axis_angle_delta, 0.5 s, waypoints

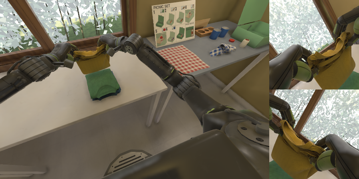R 646 -41 210, 44 38 -82, 74 37 57, 6, tips 16 41 122, 21 62 125, 4 62 125, -12 58 122, -27 60 109. L 633 87 212, 51 -33 -79, -77 24 -59, 6, tips 16 -41 122, 21 -63 125, 4 -60 125, -12 -57 122, -28 -59 109. Base. Head -20 52. Camera 94 -25 545, 58 -21 -79, -34 -94 0

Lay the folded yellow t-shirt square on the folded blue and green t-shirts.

right position: 2.9 0.2 -1.3; rotation: 0.02 -0.41 -0.91 0.7; gripper: 0.0; thumb: 0.0 1.0 -0.4; index: -0.1 -0.8 -0.2; middle: 0.0 -0.4 -0.2; ring: 0.0 -0.1 -0.1; little: 0.0 0.0 0.0
left position: 2.9 0.2 -1.3; rotation: -0.18 -0.51 -0.84 0.5; gripper: 0.0; thumb: 0.0 -0.9 -0.4; index: 0.0 0.8 -0.3; middle: 0.0 0.3 -0.1; ring: 0.0 0.0 0.0; little: 0.0 -0.1 0.0
base: 0.0 -0.1 0.0
